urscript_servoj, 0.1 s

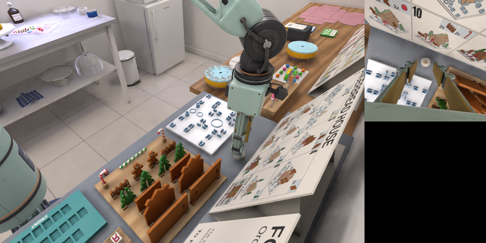R joints 49 49 82 0 49 27, 628 -676 967, 0 0 -100, -97 -25 0, 56. Torso joints 160. Base. Camera 178 -880 1494, 52 53 -67, 67 -74 -6
servoj([0.8468, 0.8533, 1.4353, -0.0012, 0.8541, 0.4724])
rq_move(174)
set_torso([0.160])
set_base([0.000, 0.000, 0.0000])

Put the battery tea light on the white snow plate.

servoj([0.8490, 0.8586, 1.4316, -0.0007, 0.8520, 0.4696])
set_base([0.000, 0.000, 0.0002])
